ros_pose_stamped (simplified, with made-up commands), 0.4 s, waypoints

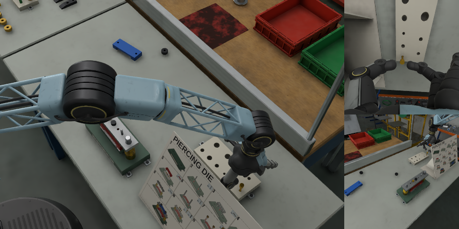R 855 -371 946, -4 0 -100, 98 18 -4, 24, tips 0 -25 158, 30 125 157, 0 23 160, -30 125 157. Base. Camera 389 -820 2118, 26 54 -80, 90 -43 0
pose: {position: {x: 0.8548, y: -0.3705, z: 0.9462}, orientation: {x: -0.639, y: -0.769, z: 0.011, w: 0.015}}
gripper: {position: 0.0239}
thumb: {thumb_x: 0.0000, thumb_y: -0.0246, thumb_z: 0.1581}
index: {index_x: 0.0303, index_y: 0.1248, index_z: 0.1567}
middle: {middle_x: 0.0000, middle_y: 0.0227, middle_z: 0.1598}
ring: {ring_x: -0.0303, ring_y: 0.1246, ring_z: 0.1571}
base: {forward: 0.0000, left: 0.0000, turn_left: 0.000}

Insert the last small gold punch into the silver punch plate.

pose: {position: {x: 0.8604, y: -0.3832, z: 0.9372}, orientation: {x: -0.639, y: -0.769, z: 0.012, w: 0.011}}
gripper: {position: 0.0238}
thumb: {thumb_x: 0.0000, thumb_y: -0.0244, thumb_z: 0.1582}
index: {index_x: 0.0303, index_y: 0.1249, index_z: 0.1566}
middle: {middle_x: 0.0000, middle_y: 0.0220, middle_z: 0.1596}
ring: {ring_x: -0.0303, ring_y: 0.1249, ring_z: 0.1569}
